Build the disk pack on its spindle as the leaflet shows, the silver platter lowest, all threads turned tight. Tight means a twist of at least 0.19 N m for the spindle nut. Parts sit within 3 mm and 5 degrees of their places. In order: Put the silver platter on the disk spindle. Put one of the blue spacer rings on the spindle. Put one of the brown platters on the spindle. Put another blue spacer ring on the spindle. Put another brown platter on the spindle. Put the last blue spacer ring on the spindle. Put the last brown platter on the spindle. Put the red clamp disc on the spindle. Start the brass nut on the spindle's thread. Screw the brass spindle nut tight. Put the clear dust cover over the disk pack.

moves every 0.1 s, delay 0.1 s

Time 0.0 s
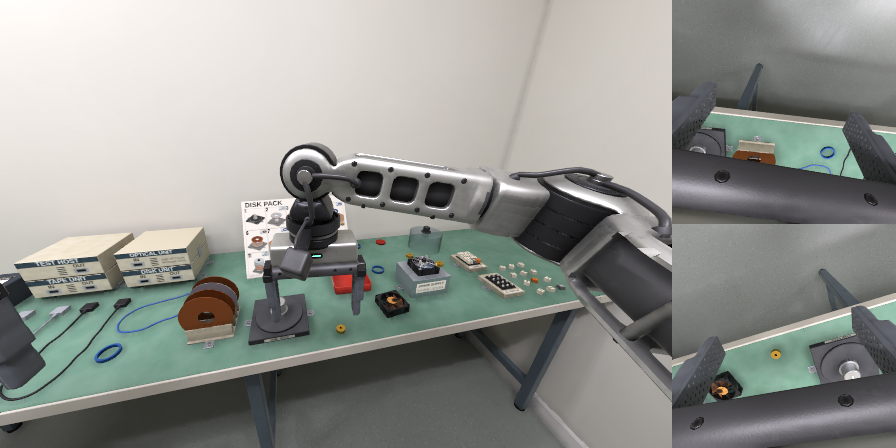C522 R495565316500600500401500489110e566521306 L424545278500600500401500489110e381503221 E493522

hold
R500497500 L500497500
R500490500e500491500 L500490500e500491500
R500481500e500482500 L500482500e500482500
R500476500e500477500 L500476500e500477500
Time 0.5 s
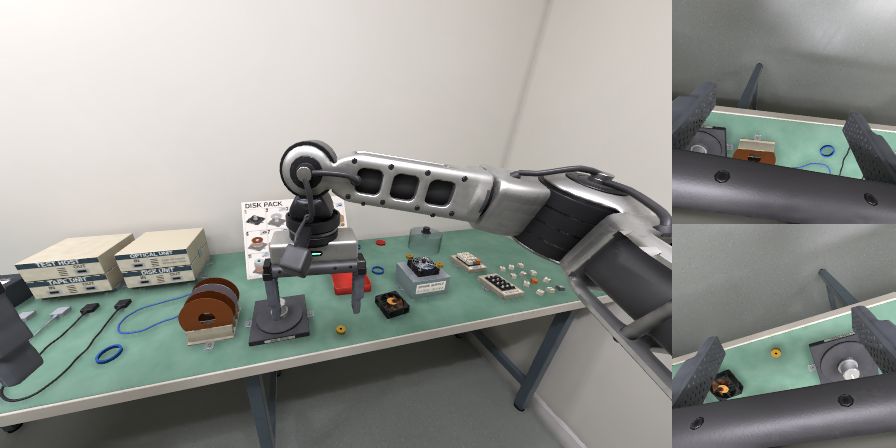C522 R495564316500600500401500489110e566522306 L424545278500600500401500489110e381503221 E493522

R500477500e500477500 L500476500e501477500
R500480500e500479500 L500480500e500479500
R500487500e501484500 L500488500e499484500
Le499493500
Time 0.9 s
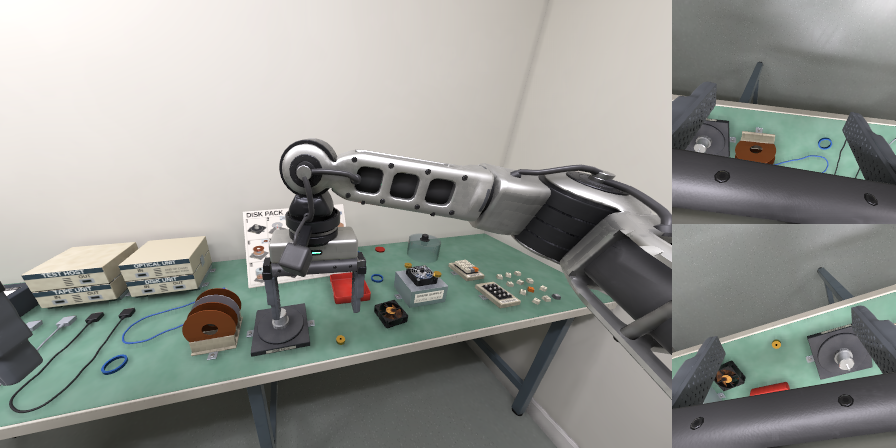C522 R495564316500600500401500489110e566521306 L424545278500600500401500489110e381503221 E493522

hold
hold
hold
hold
hold
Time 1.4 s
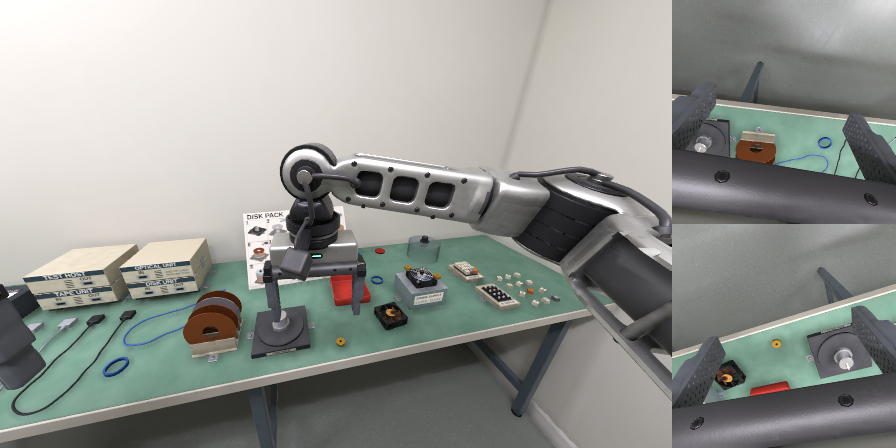C522 R495564316500600500401500489110e566521306 L424545278500600500401500489110e381503221 E493522

L502500500500499499500
L505500500500498497500
L508500500501497494500e499502496
L511500500502496491500e499503494
L514500500502495489500e499503493
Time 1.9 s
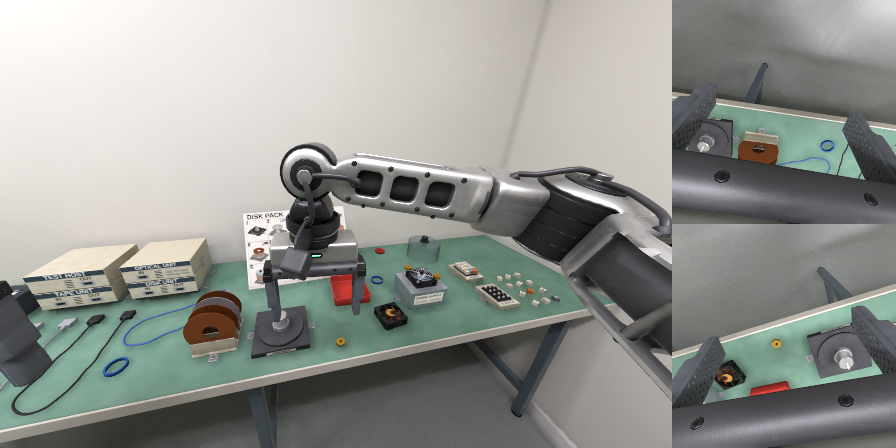C522 R495564316500600500401500489110e566521306 L426545278505600501401505486110e381503220 E493522

L518499501502493486500e499504493
L522497502502491483500e499504491
L525494503502490481500e498505491
L528491504501488478500e497507490
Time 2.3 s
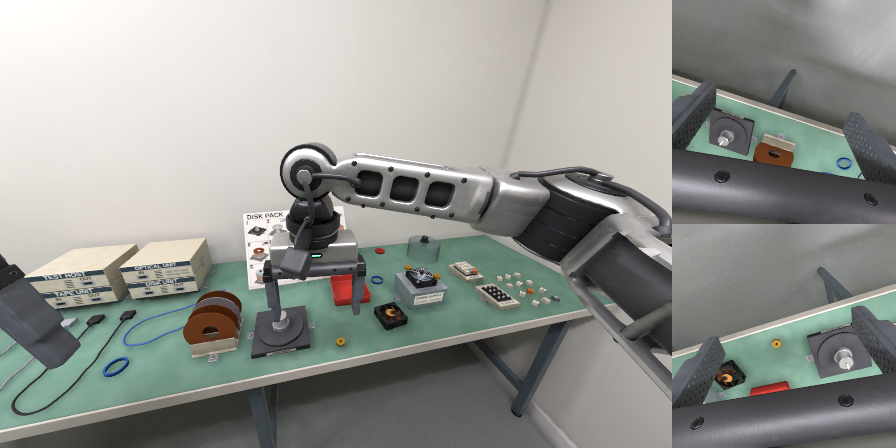C522 R495564316500600500401500489110e566521306 L433545278524597505406524477110e380504217 E493522

L529487506501487475500e497509489
L530481508501485473500e497511488
L529475510500483470500e497512488
L527470512498482467500e496513488
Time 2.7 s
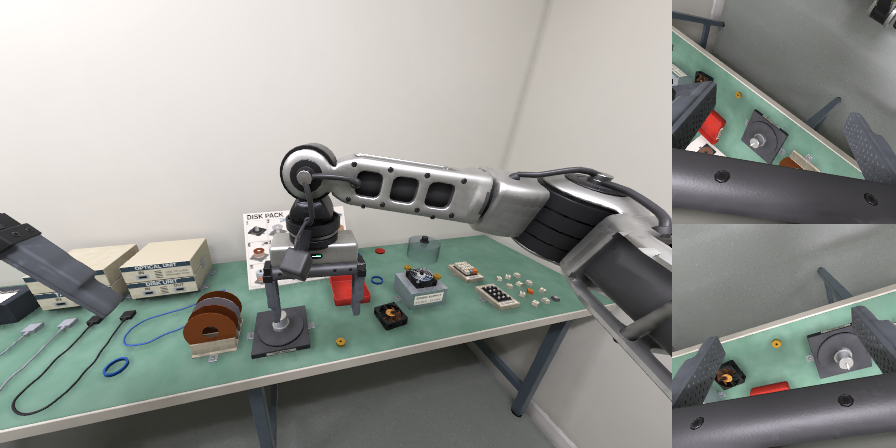C522 R495565316500600500401500489110e566521306 L445539280554583514426555461110e379508212 E493522

L523464515496481465500e496514489
L518458517495480463500e496516490
L511454520493479461500e496517491
L503452523490478459500e496517492
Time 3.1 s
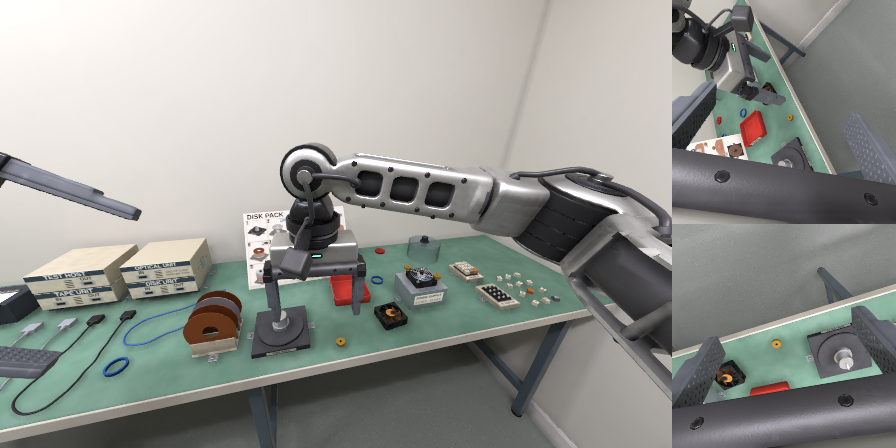C522 R495565316500600500401500489110e566521306 L455524286582548530475578442110e377513208 E493522

L493453526487478457500e496518494
L483456528485479455500e496519496
L474462529483480454500e496520498
L467471531479480454500e495522500
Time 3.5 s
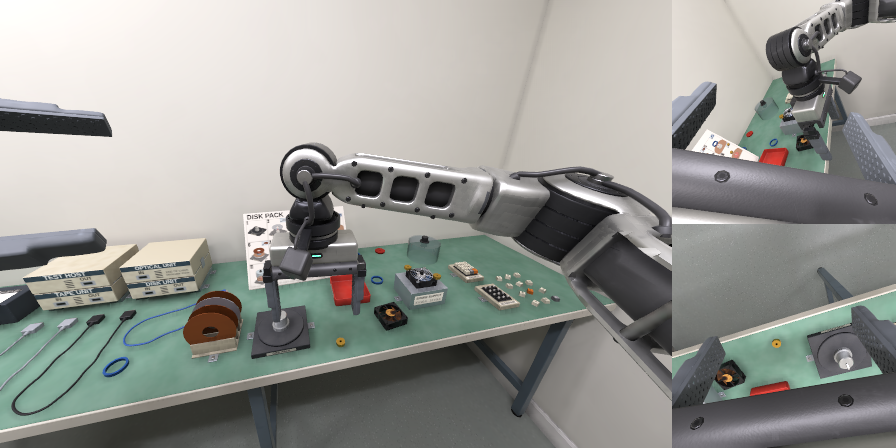C522 R495565316500600500401500489110e566521306 L453505297585502553541560431110e376521205 E493522

L461481532476482454500
L459492532473484452500
L458504532470486451500
L461514530468488450500
